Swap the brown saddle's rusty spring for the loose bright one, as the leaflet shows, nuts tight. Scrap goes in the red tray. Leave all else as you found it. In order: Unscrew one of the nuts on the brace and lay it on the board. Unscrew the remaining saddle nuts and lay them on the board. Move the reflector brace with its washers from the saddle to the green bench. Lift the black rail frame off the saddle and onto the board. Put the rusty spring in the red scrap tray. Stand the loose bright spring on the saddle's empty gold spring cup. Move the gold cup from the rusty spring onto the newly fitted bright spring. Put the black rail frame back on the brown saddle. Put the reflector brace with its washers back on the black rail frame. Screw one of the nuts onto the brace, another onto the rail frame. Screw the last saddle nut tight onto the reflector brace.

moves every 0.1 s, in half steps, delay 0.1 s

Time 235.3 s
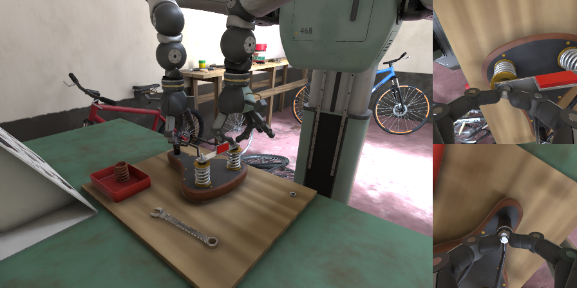C524 R471571418500600499516501599007t500486629i523600632m500511630r477600631e454466481 L511564395499600500413499450009t500514629i523398630m500488631r477399630e565463354

R502498499500530500500i500495504r500495504 L502500499500562500500i500505504m500507497r500504503
R503500501500544500500r500495504 L502500499500590500500t500496497i500506505m500508496r500501501
R503500501500552500500i500494504r500495504e500502496 L502500499499602503500i500506505r500501500
R503500501500554500500t500504498i500494504m500493497r500494504 L502500499499606503500t500495497i500506504m500509495r500501500
R502500499500554500500t500505498i500494504r500494504 L503500501501608502500i500503502m500510495r500502501e496466520
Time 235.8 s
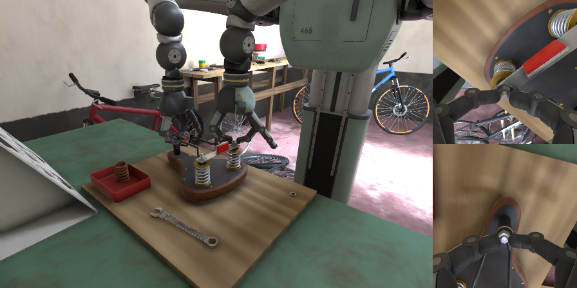C524 R471571418500600500546500589007t500486629i523594636m500511630r477594636e453467482 L511564395500600500401500511008t500514628i523406637m500488631r477407637e564458356

R502500499500554500500i500494504m500492496r500494504 L503500501500606500500t500494497i500502501r500507504
R503498501500554500500t500506497i500494504m500491495r500494504 L503500501499606503500i500504503
R503500501500554500500i500494503m500490495r500494503 L503500501501608502500i500505503r500507504
R503500501500548500500 L503500501500598500500r500507504
R501500502500542500500i500497502r500497502e501498497 L503500501500586500500t500495497i500501500
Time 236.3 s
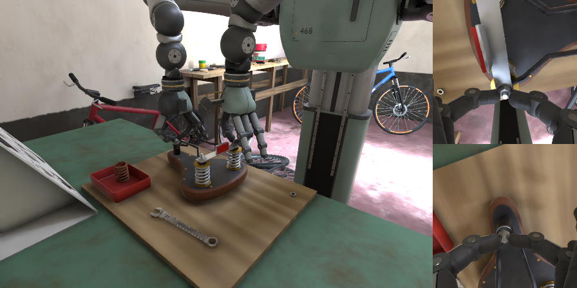C524 R471571418500600500584500555007t500486629i523585642m500511630r477585642e453469482 L511564395500600500457500590008t500514629i523412641m500488630r477414641e564449361

R501500502500530500500t500503499i500501500m500496498r500501500 L503500501501560502500t500498499i500498499m500504498r500501500
R503500501500516500500t500499500i500503499m500499500r500503499 L503500501501530502500t500501500m500501500r500496498
Ri500502499m500501500r500502499 L503500501500510500500i500498499m500499500
Lt500501500
Rt500498500m500502500 Lt500502500m500498500
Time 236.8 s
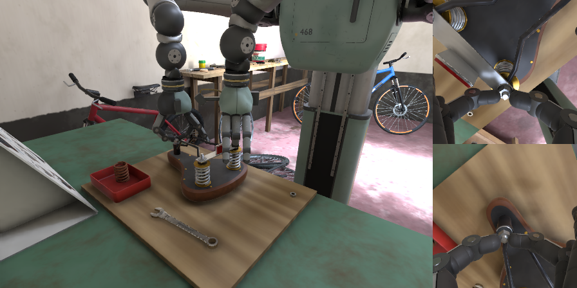C524 R471571418500600500594500534008t500486629i523585642m500511630r477585642e453469482 L511564395500600500502500600009t500514629i523412641m500488630r477415642e563445365

Rt500497500m500503500 Lt500503500m500497500
Rt500493500i500503498m500507500r500503498 Lt500506500i500497498m500493500r500497498
Ri500510493m500507500r500510493 Lt500506500i500492494r500491494
Ri500512492r500512492 Li500491493m500496500r500488492
Ri500513491r500512491 Li500491493r500488491
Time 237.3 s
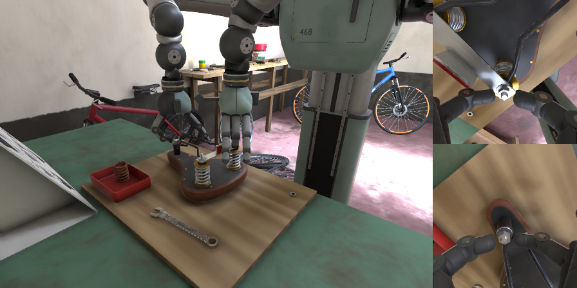C524 R471571418500600500594500534020t500480629i523590639m500518630r477590639e453469482 L511564395500600500502500600021t500519629i523408638m500481630r477409638e563445365

R502498499501490502500i500509493r500509493 L504498498500478500500i500492494r500492493
R502498499501468502500i500506495 L504500498500436500500i500494495r500495496
R502498499500452500500t500504500m500497500r500505496 L502500499500402500500t500496500m500503500e501526479
R503498501500446500500t500502500i500502498m500499500 L503498501500388500500t500499500m500501500
R503498501500446500500t500504499i500499501m500495498r500501499 L503498501500388500500t500497499i500499499m500504498r500498498
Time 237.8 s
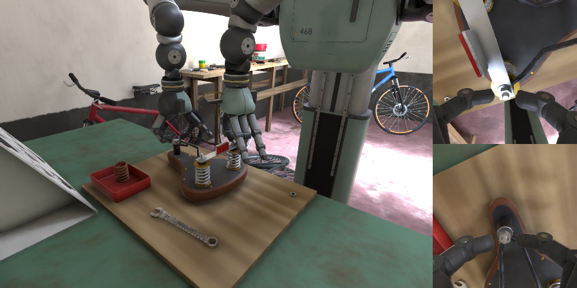C524 R471571418500600500582500557021t500480629i523602630m500519630r477601631e453468481 L511564395500600500451499587021t500520628i523400631m500481630r477400632e564449362

R503498501500448500500t500502500i500501499m500498500r500501499 L503500501499390498500t500499500i500497498m500502500r500498498
R503498501500446500500t500499500i500501499m500499500 L503498501499388498500t500500501r500498498
R503498501501446502500t500502499i500499501m500496499r500498501 L503498501500388500500t500498500i500499499m500504499r500499499
R503498501501448502500t500501501i500501499m500498501r500501499 L502498499500390500500t500499501i500498499m500501501r500497497
R503498501500448500500t500504501m500496501r500501499e501490493 L503500501501388497500t500495500m500504500e500528491
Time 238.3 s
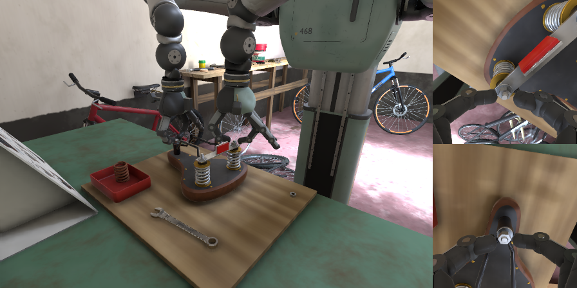C524 R471571418500600500544500590016t500482628i523601631m500515630r477601631e453467481 L511564395499600500400499501016t500518629i523398630m500485630r477401632e565458356

R503498501500456500500t500504501m500496501 L503498501501408497500m500504501
R503498501500472500500t500504500m500495500 L503498501500448500500t500495500
R503498501500488500500t500504500m500495500 L503498501500482500500t500496500m500499500
Rt500500499m500498499 L503500501500496500500t500496500m500499500
R502498499500504500500t500502498i500500499m500495497r500497502 L503500501500508500500t500501499m500502499
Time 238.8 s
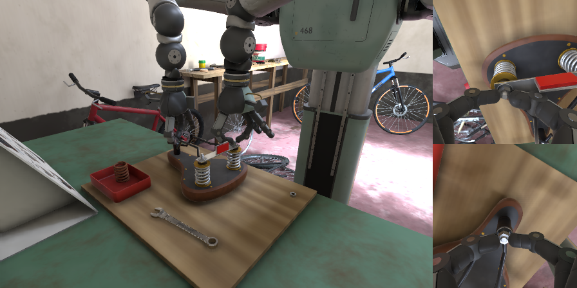C524 R471571418500600500518500598008t500486630i523601631m500511631r477602629e454466481 L511564395500600500414500449009t500513629i523398630m500487631r477401633e565463354

R502498499500512500500i500498502m500495496r500494505 L503500501500526500500t500499498i500501500m500507497r500498498
R504498498500524500500t500503498i500497503m500494497r500494505 L504500500498552501500i500503502r500500499
R504498498500540500500i500498502 L503500501499582503500i500503503m500506498r500501501
R504500498500550500500t500503499i500498502m500493497r500494504 L502500499501600502500i500502501
R502500499498554501500i500497502m500492496r500493505 L502500499501606502500t500497498i500501500m500506497r500501500
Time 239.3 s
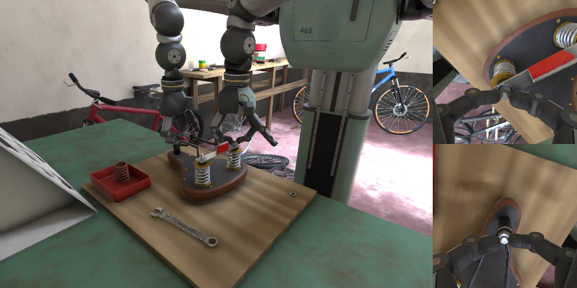C524 R471571418500600500540500592007t500486628i523598634m500511631r477596634e454466481 L511564395500600500400500494009t500514628i523404635m500488630r477404635e565460355

R502498499498554501500t500504498i500496503 L503500501499608503500t500496498i500502501m500507497r500502501
R502500499500554500500i500496503m500491495r500494504 L503500501498608501500i500507505m500508496r500503502e494466523
R502500499500552500500t500505497i500494504m500490494r500493504 L503500501500608500500t500495498m500509496r500507504
R502500499500552500500m500489494r500493504e500500496 L503500501501608502500i500507504r500507504
R502500499500552500500i500495503m500488494r500493504 L503500501501604502500t500494497i500507504m500510495r500507504
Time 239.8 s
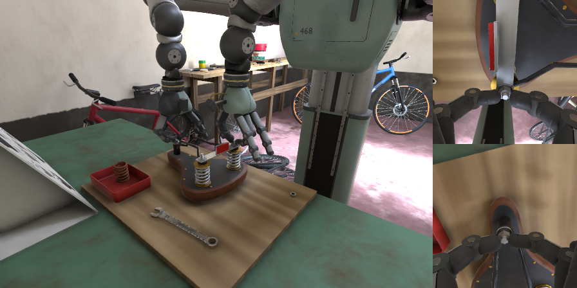C524 R471571418500600500578500562007t500486628i523591638m500511631r477587640e453469482 L511564395500600500441500581009t500514628i523410639m500488630r477409638e564451360

R502498499500546500500i500495503r500493503 L504500500499594503500i500507504r500507504
R502498499500534500500t500503499i500498501m500493497r500498501 L504500500498572501500t500497498i500502501m500506497r500502502
R502500499500520500500t500501500i500502499m500499500r500503498 L504500500500540500500t500499500i500497498m500501500r500498499
R502500499500498500500t500499500m500501500 L503500501500494500500t500501500m500499500
R502500499501470502500r500504498 L503500501500438500500i500496498r500497498
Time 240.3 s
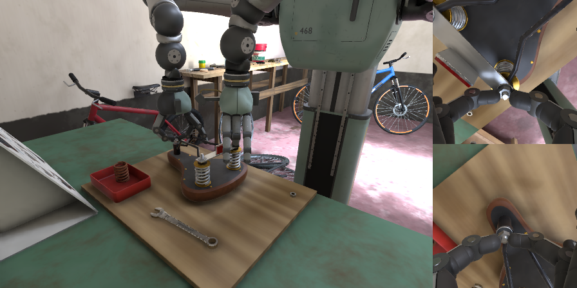C524 R471571418500600500594500535007t500486629i523588640m500511631r477583643e453469482 L511564395500600500499500600009t500514629i523414641m500488631r477413641e563445364

R501500502501452502500 L503500501502402499500
R501500502500446500500 L502500499502390499500t500501500e503530479
R503498501500444500500t500498500m500502500 L502498499499390498500t500502500m500498500
R501498502500444500500t500498500m500502500e502490495 L503498501499390498500
R503500501500446500500m500502500 L503500501500388500500i500499499r500499499
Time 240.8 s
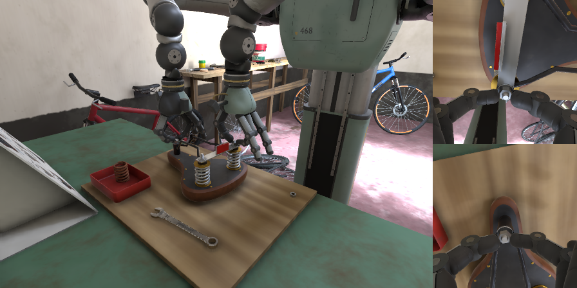C524 R471571418500600500569500573011t500485629i523590639m500513631r477586641e453468482 L511564395500600500421500561012t500516629i523411639m500486630r477411639e564452359

R502498499501446502500 L502498499500388500500i500493495r500493495
R504498498501444502500t500504501i500513490m500496500r500517488 L502498499499388498500t500496500i500486490m500503500r500486490
R504498500500442500500t500505500m500495499 L503498501499388498500t500495500m500505500
R504498503500454500500t500505500m500494499 L503498501500408500500
R503498501500476500500t500502500m500500499 L503498501500452500500t500501500m500501500
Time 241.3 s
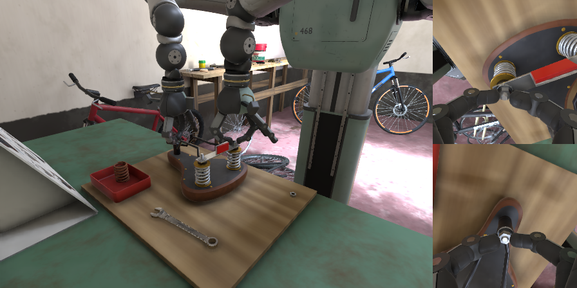C524 R471571418500600500523500597008t500486629i523600632m500513631r477599632e454467481 L511564395500600500407500463009t500514629i523399631m500487631r477398630e565462355

Rt500501499i500501499m500496498r500501499 L503500501t500499499i500501500m500504498r500501500
R503500501t500502498i500497502m500495497r500496504 L501500502500500500500t500498498i500504503m500505497r500503503
Ri500496504m500494497r500494505 L501500502i500506505m500506497r500504504
R503500501500504500500i500494505r500494505
R503500501500510500500i500495504m500495498r500497502 L503500501500498500500i500504503
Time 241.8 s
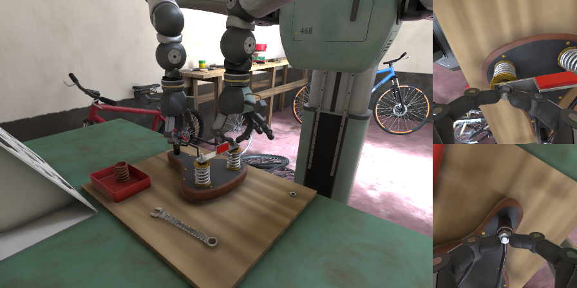C524 R471571418500600500518500598007t500487629i523600632m500512630r477598633e454466481 L512564395500600500413500451009t500514629i523402633m500487631r477401633e565463354

R503500501500524500500i500497502r500498502 Lt500496498i500504503m500507497
R503498501500540500500i500498501e500500496
R502498499500550500500 Lt500495498i500503502m500508496r500500499
R502500499500552500500t500503498r500502499
R502500499498554501500 L502500499500520500500t500494497i500503502m500510495r500501500
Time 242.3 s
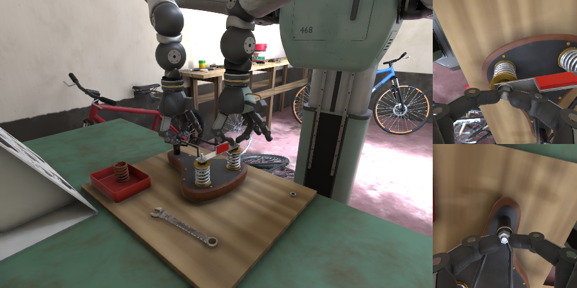C524 R471571418500600500548500588007t500486629i523595635m500511630r477596635e453467481 L512564395500600500413500451009t500514629i523407636m500488631r477405635e565463354

R502500499498554501500t500504498i500499501m500494497 L503500501501558502500
R502500499500554500500 L503500501501586502500t500493496i500503502m500512494e497474513
R502500499500554500500t500505497i500497502m500492496r500500499e500504496 L504500498498598501500
R503498501500552500500 L504500498498602501500t500492496i500503502m500513493r500497497
R503500501500546500500t500506497i500497502m500491496r500499500 L504500498501600502500t500491495i500503502m500513493
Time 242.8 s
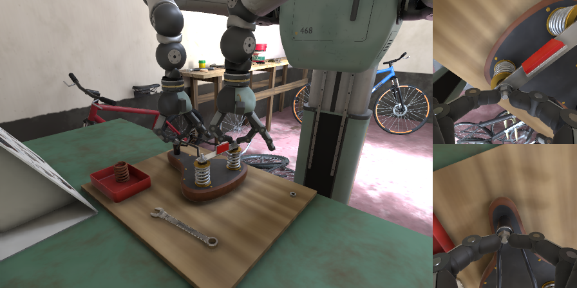C524 R471571418500600500584500554007t500486629i523593636m500511630r477595635e453469482 L511564395500600500401500514008t500514629i523410639m500488630r477409639e564458356

R503500501500536500500t500504498i500499501m500495497r500502499 L504500498501588502500
R503498501500518500500t500501500i500502499m500499500 L504500498498560501500t500491494i500503502m500514492r500497498
R503498501500506500500t500499500m500501500 L504500498498538501500
L504502500500528500500t500490494i500503502m500516491r500497498
Rt500498500m500502500 L504500500500520500500
